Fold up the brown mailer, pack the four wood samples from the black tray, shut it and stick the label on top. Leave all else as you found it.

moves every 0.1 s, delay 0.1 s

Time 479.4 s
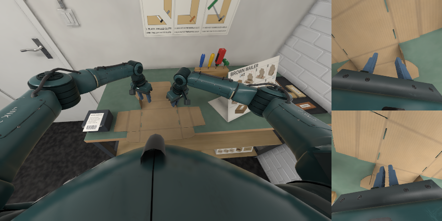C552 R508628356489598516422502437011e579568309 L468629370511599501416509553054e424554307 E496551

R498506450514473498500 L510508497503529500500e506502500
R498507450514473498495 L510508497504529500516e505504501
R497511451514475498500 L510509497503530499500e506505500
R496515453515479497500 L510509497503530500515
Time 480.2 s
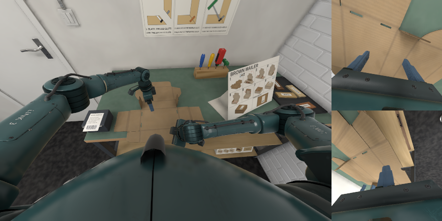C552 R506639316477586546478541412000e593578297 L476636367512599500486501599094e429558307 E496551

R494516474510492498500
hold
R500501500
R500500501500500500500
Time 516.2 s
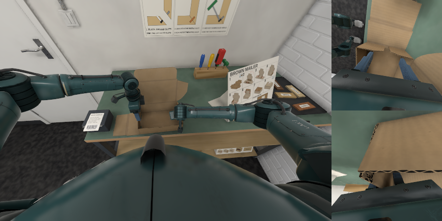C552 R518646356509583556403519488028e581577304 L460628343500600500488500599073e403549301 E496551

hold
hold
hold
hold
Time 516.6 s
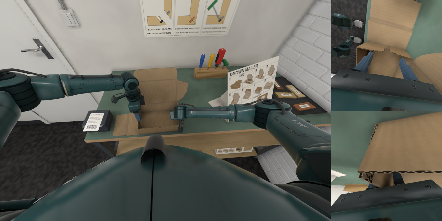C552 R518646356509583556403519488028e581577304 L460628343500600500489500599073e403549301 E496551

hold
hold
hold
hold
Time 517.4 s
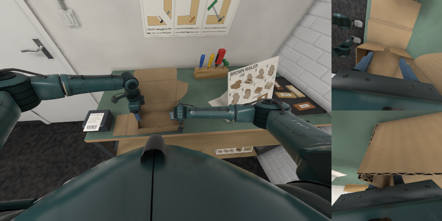C552 R518646356510583556403520488028e581577304 L460628343500600500489500599073e403549301 E496551

hold
R505509503
R505506503502501499497
R505505504
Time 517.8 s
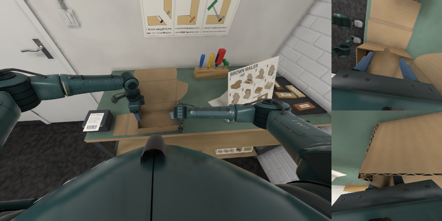C552 R518646355510583556403520488028e581577304 L460628343500600500489500599073e403549301 E496551

R505505504
R504506502502500499496
R504506501502500500493
R504506501
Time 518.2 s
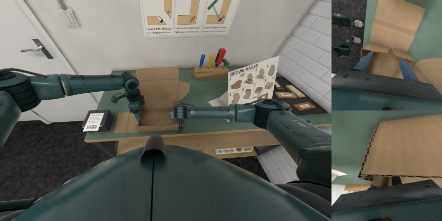C552 R518646356510582556403520488020e581577304 L460628343500600500489500599073e403549301 E496551

R505507501501500499496
R505509501
R506511501
R506514501
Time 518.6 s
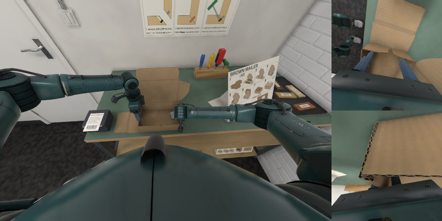C552 R518646356509582557402519489019e582577304 L460628343500600500489500599073e403549301 E496551

R506516501
R506517501
R506517501501500498505
hold
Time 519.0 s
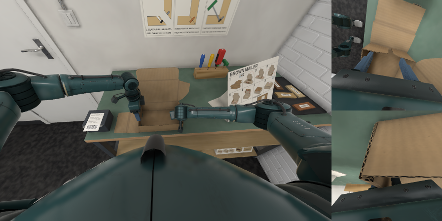C552 R518646357509582557402518489019e582577304 L460628344500600500489500599073e403550301 E496551

hold
R505514501
R505514501502500498500
hold
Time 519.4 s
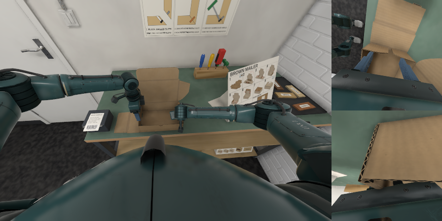C552 R519647356510583556403519488024e582577304 L460628343500600500489500599073e403550301 E496551

hold
R506516502
R506518502
R507519502
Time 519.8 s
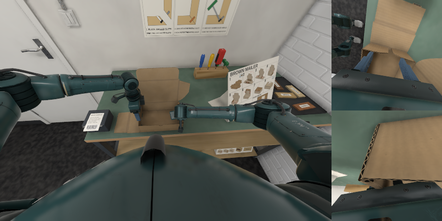C552 R519647356510583555403520488024e581577304 L460628344500600500489500599073e403550301 E496551

hold
hold
R506512501503502499500 L495498502499493500486
R505507501503504499500 L489495502499486500473
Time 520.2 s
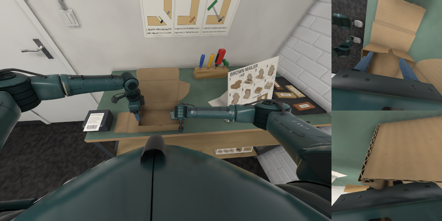C552 R519647356510583555403520488024e582577304 L460628344500600500488500599073e403550301 E496551

R504503501504505499500 L485493502500484500500
R504501501 L485494501500484500473
R507501501 L485498501500481500500
R513502502e508497498 L484502500500477500483
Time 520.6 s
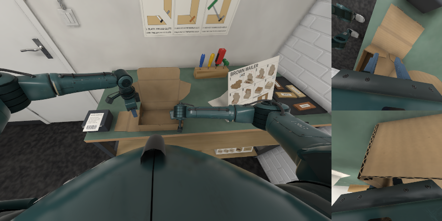C552 R519646355513582555402520493024e581578303 L454625343500600500464500593041e398548298 E496551

R520503502e514495496 L484506500500474500500
R526503503e519494493 L484510501500471500493
R528503502e521495491 L484512502500470500500
R529504503e521494491 L484513502500470500493
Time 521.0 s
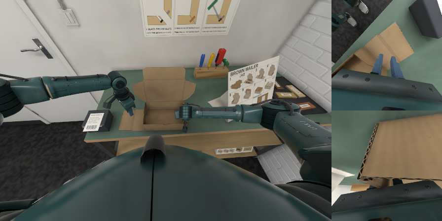C552 R527646356514582556402521494024e586576302 L447628344501600500431501573022e395549296 E496551

R529504502 L484513502500470500500
R528504502 L484513502500470501494e496504496
R519504502 L485513502500470501500e496503496
L485513502500470500493e496505496
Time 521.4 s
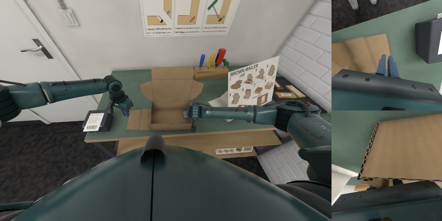C552 R538647357514581556402521494024e594573299 L440634345500600500407500536007e392552294 E496551

L484513501500469500500e495506495
L485511502500472500500e495505495
L490508501500482500500
hold
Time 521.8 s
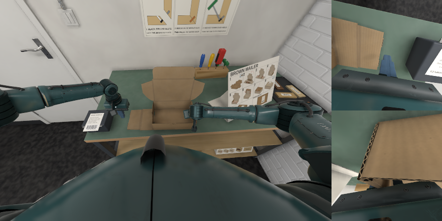C552 R538646357514581556402521494024e595573298 L434638345500600500400500495000e390553292 E496551

hold
hold
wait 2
L501499500
hold
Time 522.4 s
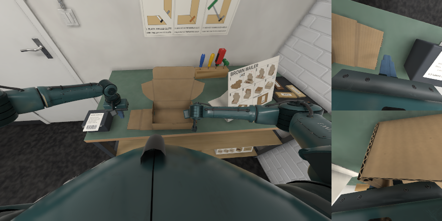C552 R538646357514582556402521494024e595573298 L434638345500600500400500493000e390554291 E496551

L501499500
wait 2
R503506500
R502508500 L500503501
R502510500 L502512507500502500500
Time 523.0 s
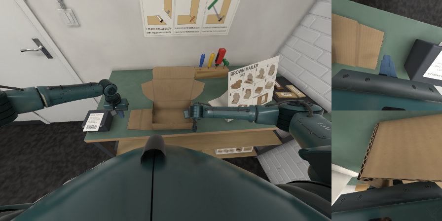C552 R538646357514581556402521494024e595573298 L434638345500600500400500493000e390554291 E496551

R502512500 L503522513500504500500
R502512500 L504528516500505500500
L504527514500504500500
L506520509500503500500
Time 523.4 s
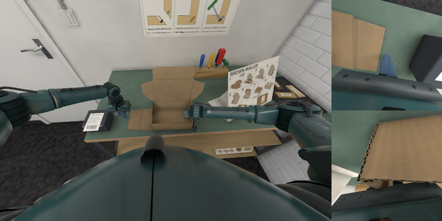C552 R538647357513582556402520494024e595573299 L435645349501600500400501498000e395559294 E496551

L508512504
L511506502
R502511501 L516506501
L517506501
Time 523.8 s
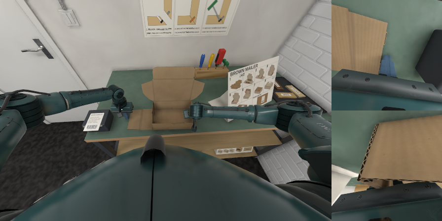C552 R538647358513582556402520493024e595573299 L436650352499600500400499500000e399562297 E496551

hold
hold
R502512501 L510497500501500495500e496496499
R502513501 L510489500501500491500
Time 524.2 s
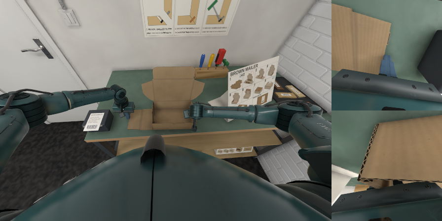C552 R538647358513582555402520493024e595573299 L438650352499600500400499499000e401562297 E496551

L512483501502500484500
L514483500504500478500
L515487500505500475500
L516492500505500475500
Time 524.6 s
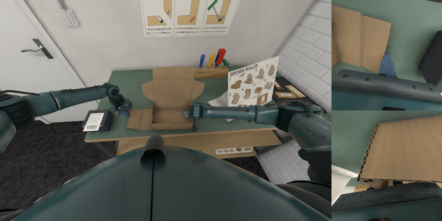C552 R538647357513582555402520493024e595573299 L439644352516599503401517499000e393560292 E496551

L521495500504500477500
L528496499504499480510
L534494499503499488508
L528489501503499496518e501495503
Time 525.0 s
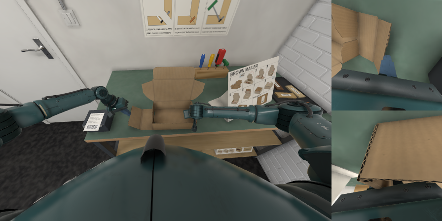C552 R538647358513582555402520493024e595573299 L445641352546588510411546500002e387565285 E496551

L525480502505498499500
L525475501507497500522
L525477501510495500500
L526482501511493499520
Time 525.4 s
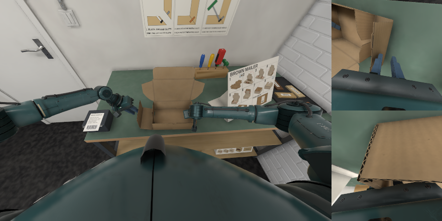C552 R538647357513582555402520493024e595573299 L455633352548586518412548500029e386562285 E496551

L530488501512493498500
L533493501512494498517
L535499500511494498500
L532503500509495498500
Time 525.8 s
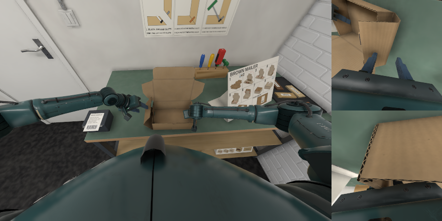C552 R538647357513582555402520493024e595573299 L467627352546580538413550500057e386561286 E496551

L521505500505497499500
hold
hold
hold
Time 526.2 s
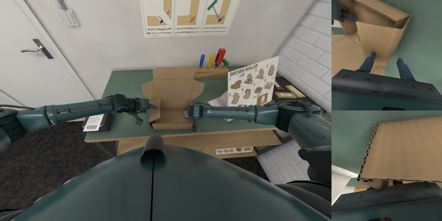C552 R538647357513583555402520493024e595573299 L476628351546575547415552500060e389566287 E496551

L510507502500500508500
L520513504500500515492e529502523
L521520506499500519500
L512525508499500520488
